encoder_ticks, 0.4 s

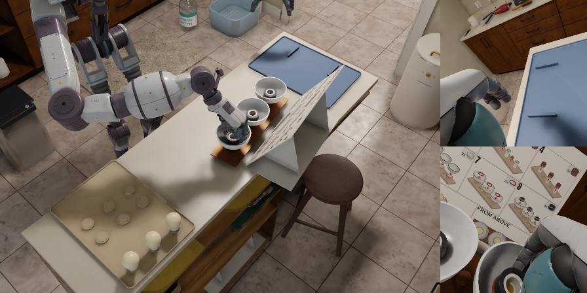R joints 89 22 -72 94 42 -76 52, 781 91 96, -2 2 -100, 96 29 -1, 27, tips 22 26 154, 22 93 154, 9 56 79. L joints 119 119 -95 137 55 -77 66, 382 613 195, 0 0 -100, -71 -71 0, 119, tips 22 22 148, 30 -138 149, 6 -138 150. Torso joints 491. Camera 1557 -552 1267, -50 38 -78, 60 80 0
3062,2297,1225,3122,2528,1185,2644,27,22,26,154,22,93,154,9,56,79,3399,3405,968,3607,2677,1172,2797,119,22,22,148,30,-138,149,6,-138,150,491

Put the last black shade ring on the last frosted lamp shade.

3061,2172,1223,3042,2388,832,3122,26,22,26,154,22,93,154,9,55,79,3399,3406,969,3608,2676,1171,2798,119,21,22,147,30,-138,149,6,-138,150,491
